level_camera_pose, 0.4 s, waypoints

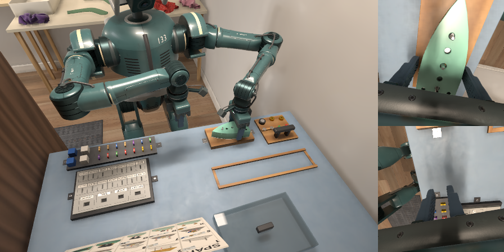R -37 592 555, 0 100 1, 36 1 -93, 23. L 193 701 611, 0 100 0, -23 0 97, 80. Base. Camera 743, 0 74 67, 100 0 0
R491648389500600501536501407023 L548675403500600500477500597080 B500500500

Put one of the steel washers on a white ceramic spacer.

L549662403500600500476500597072
